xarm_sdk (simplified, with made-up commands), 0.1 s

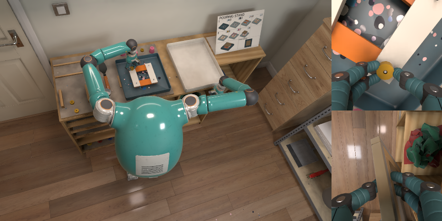R 302 -528 -14, 1 0 -100, 96 27 1, 9, tips 0 -13 144, 12 13 146, -12 12 145. L 536 69 71, -1 1 -100, -67 74 1, 18, tips 0 17 145, 12 -19 146, -12 -17 146. Base. Camera -519 127 1476, 44 -17 -88, -12 -98 13
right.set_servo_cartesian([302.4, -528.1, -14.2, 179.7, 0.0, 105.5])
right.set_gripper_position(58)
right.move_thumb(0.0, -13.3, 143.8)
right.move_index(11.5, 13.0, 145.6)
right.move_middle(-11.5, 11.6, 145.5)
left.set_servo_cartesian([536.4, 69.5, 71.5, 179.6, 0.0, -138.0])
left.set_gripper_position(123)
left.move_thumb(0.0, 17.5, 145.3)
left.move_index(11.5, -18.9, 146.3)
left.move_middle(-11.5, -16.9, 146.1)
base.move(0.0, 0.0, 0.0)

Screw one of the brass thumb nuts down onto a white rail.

right.set_servo_cartesian([302.3, -528.2, -13.9, 179.6, 0.2, 105.5])
right.set_gripper_position(2)
right.move_thumb(0.0, 6.0, 134.6)
right.move_index(11.5, -4.1, 138.5)
right.move_middle(-11.5, -2.0, 139.4)
left.set_servo_cartesian([535.9, 68.6, 72.5, 179.6, 0.0, -137.5])
left.set_gripper_position(27)
left.move_thumb(0.0, 13.5, 144.3)
left.move_index(11.5, -15.9, 145.2)
left.move_middle(-11.5, -13.8, 145.1)
base.move(0.0, -0.1, 0.0)
